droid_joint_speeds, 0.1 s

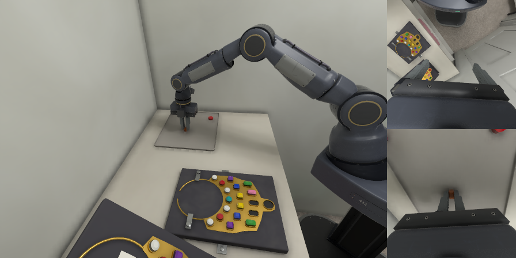R joints 59 44 -10 57 -1 61 -98, 297 -724 22, 0 0 -100, -54 84 0, 13. L joints -42 24 5 55 -17 115 42, 376 31 467, 0 0 -100, 0 100 0, 110. Torso joints 505. Base. Camera 722 -117 518, -50 -65 -57, -77 64 -5

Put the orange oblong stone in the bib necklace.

[-0.03, -0.12, -0.01, 0.02, -0.02, 0.10, 0.02, 1.00, 0.00, 0.00, 0.00, 0.00, 0.00, 0.00, 0.00, 0.00, 0.000, 0.000, 0.000, 0.00]
